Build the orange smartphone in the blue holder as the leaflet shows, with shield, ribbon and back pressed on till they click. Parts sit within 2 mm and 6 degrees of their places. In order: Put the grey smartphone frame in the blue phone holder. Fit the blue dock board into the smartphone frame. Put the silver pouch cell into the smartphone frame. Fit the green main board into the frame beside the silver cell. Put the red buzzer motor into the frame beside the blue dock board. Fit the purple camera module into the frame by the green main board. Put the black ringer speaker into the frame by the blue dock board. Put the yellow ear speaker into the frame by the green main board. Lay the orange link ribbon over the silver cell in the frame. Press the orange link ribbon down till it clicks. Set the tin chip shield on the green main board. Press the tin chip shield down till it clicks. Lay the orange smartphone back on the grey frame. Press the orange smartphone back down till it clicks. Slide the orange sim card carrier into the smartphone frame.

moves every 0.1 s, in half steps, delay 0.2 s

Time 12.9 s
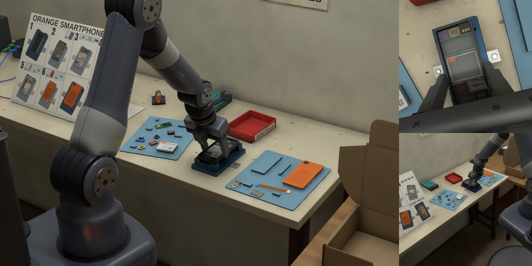C528 R500725638521592532583500445058e459602579

hold
hold
hold
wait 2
R501500498500500500510
R501500498500500500507
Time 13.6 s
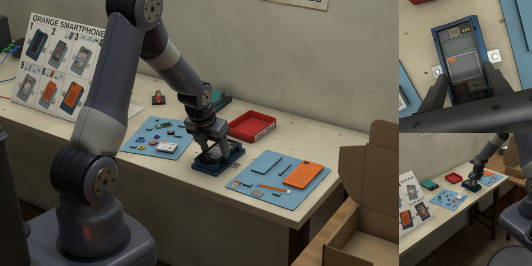C528 R500726638521592532583500445058e460602579

hold
R498498499
R498488499
R498472499
R486458507497486495500
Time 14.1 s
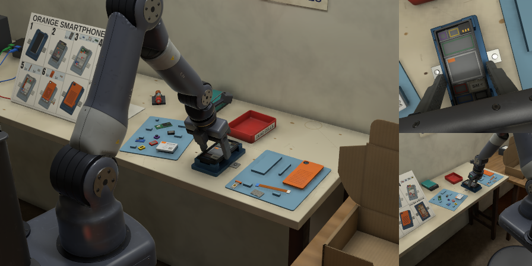C528 R500726638521592532583500444065e460603579

R463452521492466491500
R443458535490448487461
R430474545494436482500
R427488548497432479500
R428496547495428478500
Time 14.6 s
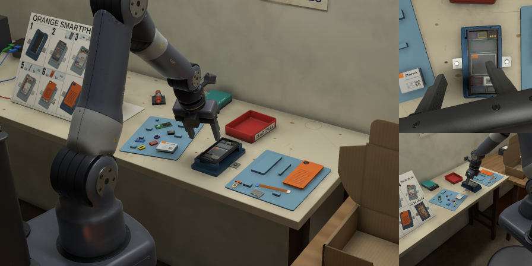C528 R491716644519592533595490471059e453598575

R432500542493428478500
R432500542491428479500
R432498542490426481500
R431500541487426481500
R431502538479430485500
